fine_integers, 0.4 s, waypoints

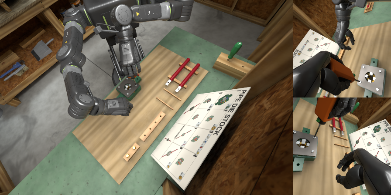R 671 -132 129, 0 0 -100, 1 100 0, 15, tips 15 32 124, 24 62 125, 6 62 125, -10 40 66, -22 39 59. L 530 -37 212, 1 0 -100, -97 24 -1, 35, tips 16 -22 124, 21 -72 125, 4 -73 125, -12 -69 121, -28 -68 109. Base. Camera 933 -42 742, -41 5 -91, 34 93 -10
67107,-13211,12895,-108,-31396,-3,1515,1499,3166,12422,2358,6176,12541,575,6187,12524,-957,4032,6566,-2157,3911,5907,52994,-3718,21160,-19298,24705,-138,3548,1551,-2197,12406,2082,-7237,12543,404,-7253,12518,-1223,-6894,12131,-2792,-6796,10940,0,0,0

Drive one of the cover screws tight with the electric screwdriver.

67234,-13222,12830,-108,-31390,-11,1508,1520,3146,12423,2356,6181,12540,573,6144,12525,-963,4035,6523,-2138,3907,5902,53038,-3717,21486,-19291,24738,42,2100,1689,-6207,10806,2007,-4750,11760,477,-5951,12115,-1199,-6394,12055,-2784,-6782,10938,6,-17,-2
